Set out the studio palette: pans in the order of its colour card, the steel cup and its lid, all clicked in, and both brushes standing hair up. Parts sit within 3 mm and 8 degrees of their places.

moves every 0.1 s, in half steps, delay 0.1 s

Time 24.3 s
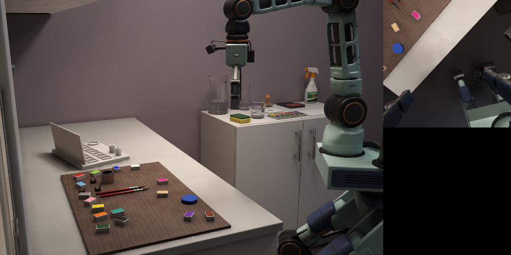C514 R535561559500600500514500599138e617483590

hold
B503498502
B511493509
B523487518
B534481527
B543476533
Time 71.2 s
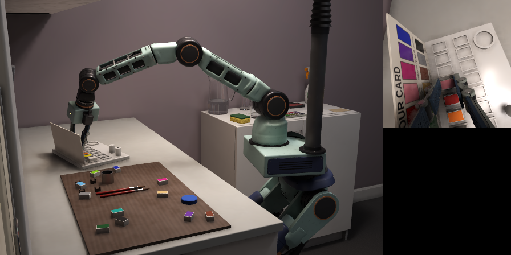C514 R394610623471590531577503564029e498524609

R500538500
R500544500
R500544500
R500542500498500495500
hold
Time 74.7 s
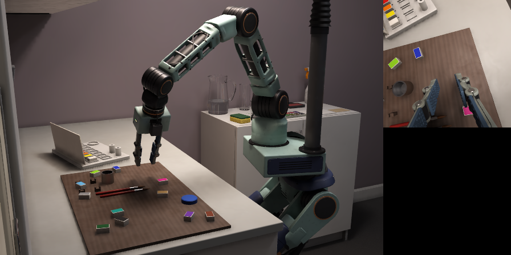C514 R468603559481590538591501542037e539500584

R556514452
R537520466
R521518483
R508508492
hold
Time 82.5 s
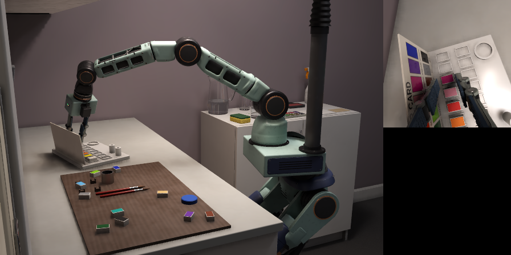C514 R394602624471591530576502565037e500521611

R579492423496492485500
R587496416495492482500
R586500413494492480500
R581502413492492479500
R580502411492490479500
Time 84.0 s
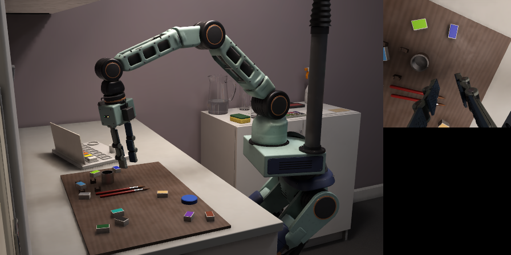C514 R454602553516599506550487586037e514511594

R569502401485490480500
R570502399486488483500
R568502399486488483500e491528474
R567502401485490485500
R568502403485492485500
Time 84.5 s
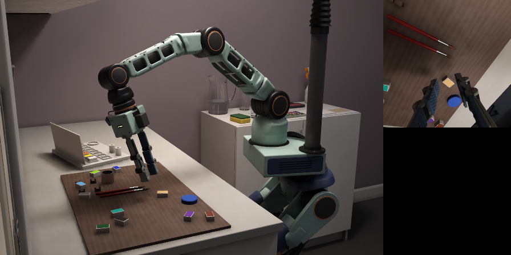C514 R472602526532595497538490592037e513517587

R571502402485492485500
R566504404486492487500
R561506411488494488500
R554508421491496492500
R542514438492496494500
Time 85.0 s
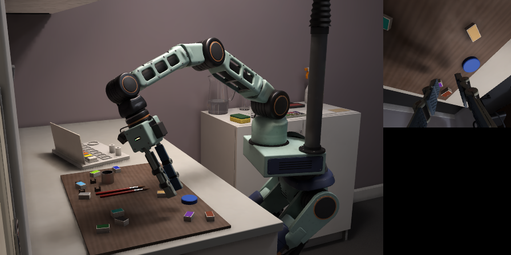C514 R491603500545589489530497595037e513526576

R528518460495498496500
R514516478
R506508492
hold
hold
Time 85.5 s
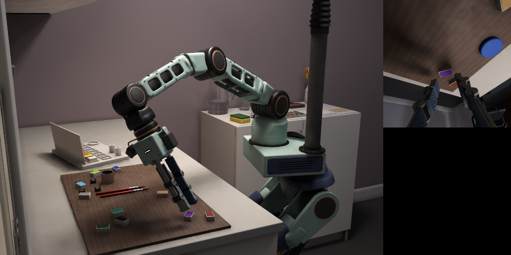C514 R498607490548587487528499596037e514531571

hold
R503514499500500500506
R507526499
R507528499
R504520500
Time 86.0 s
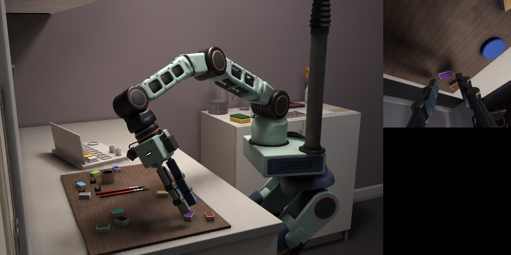C514 R499609490548587487528499596043e514531571

R502512501
hold
hold
R500500500
R500500500500500500476
hold
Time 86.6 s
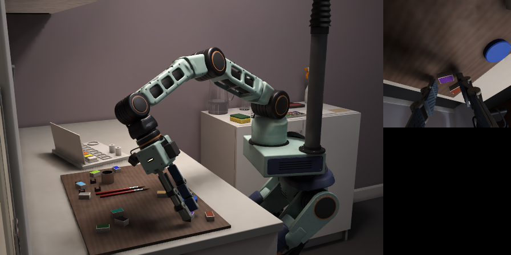C514 R499612490548587486528499596043e514532570

hold
hold
hold
hold
R500496500
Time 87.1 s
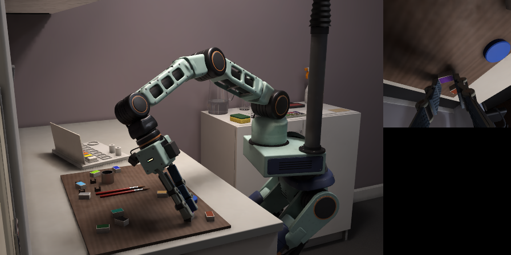C514 R499612490548587486528499596029e513532570

R499480502
R494464508499498502500
R479462528496492505500
R465470550495484507500
R448480574495474511500
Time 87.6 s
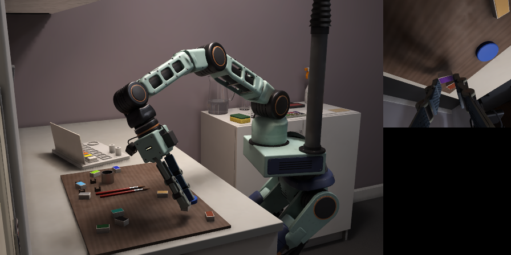C514 R496606494546588487524502597029e514528573

R437488590494466515500
R428492600492460518500
R428496602494458519500
R427498603496454520500
R428498602497450518500
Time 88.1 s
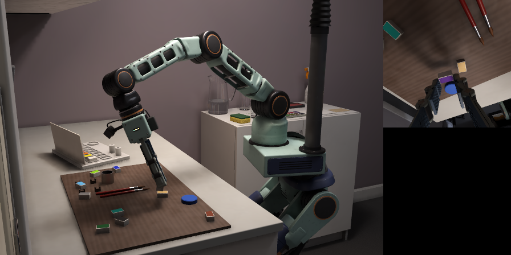C514 R476603522534594496485510598029e511518588

R427498603497448518500
R429500602497446518500
R428498600499444517500
R430498601502444516500
R428498600504442515500e494488543
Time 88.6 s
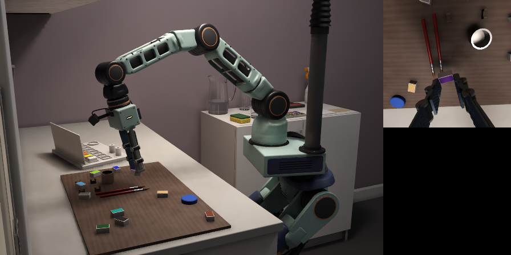C514 R458602548520598506441507580029e510514597

R430498601506442516500e494490543
R427500603507440514500e498490540
R427498603508440512500e499492539
R428498602511440509500e496494535
R428500600514440508500e494498534
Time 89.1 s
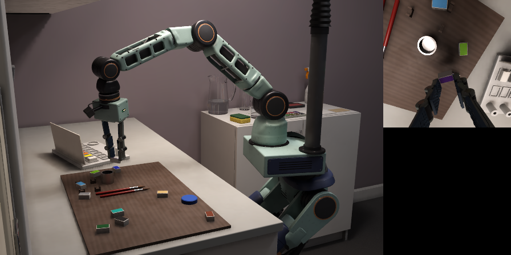C514 R438602576502599517407495537029e508511609

R426500596516444509500
R421500597517444507500
R420498594517446505500
R419498591519448506500
R414500593520450504500
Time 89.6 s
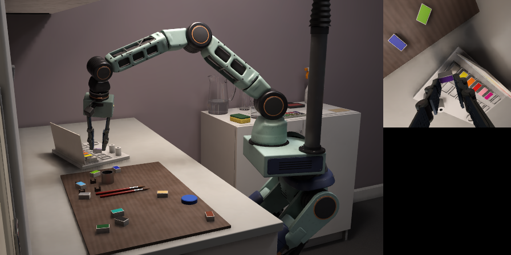C514 R417602602485595528402489484029e505513618

R413500591521454502500
R413500591521456502500
R416502588521460502500
R423504578516468503500
R434510567514474502500
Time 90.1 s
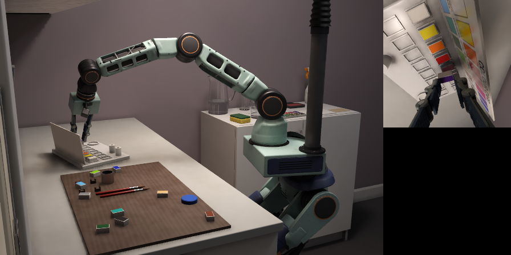C514 R392602628470588536418496443029e496524626

R453514547510482502500
R470518528506492502500
R485512513
hold
R501500498
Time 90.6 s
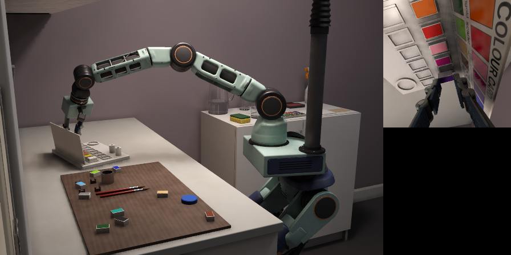C514 R384605636466586538423498436029e493530628

hold
hold
hold
R499510497
R496522494
R495524496
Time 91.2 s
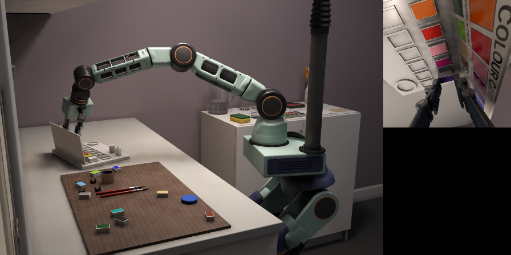C514 R384607635466586538423498436029e493531627

R498518499
R502514501
R502516501
R500524500499500497500
R500532500
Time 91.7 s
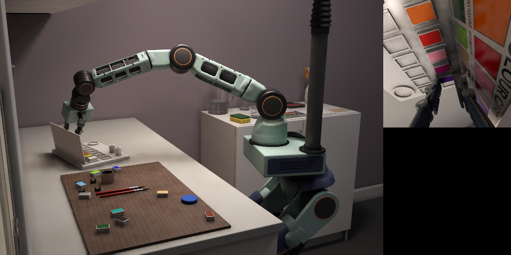C514 R384610635465586538423497436029e492532627

R500540500497500497500
R502546501
R502548501
hold
hold
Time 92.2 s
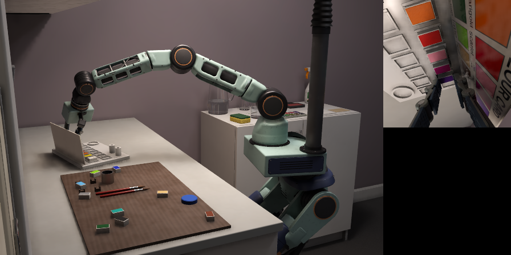C514 R384610635465586538424496436029e492533627

R500522500499500497500
R500500500500500500500
R500496500
hold
R500494500
hold
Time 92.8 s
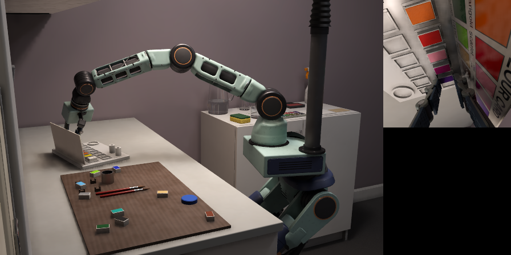C514 R384610635465586538423497436029e492531627

R501494498500500500510
R501494498500500500508
hold
hold
R500500500
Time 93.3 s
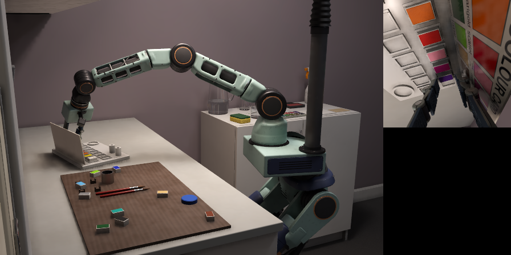C514 R384609634465586537424497436037e492531627

R503482499
R507466494500498500500
R525462478499488497500e524458515
R544474458498474495500
R561482439497458492500
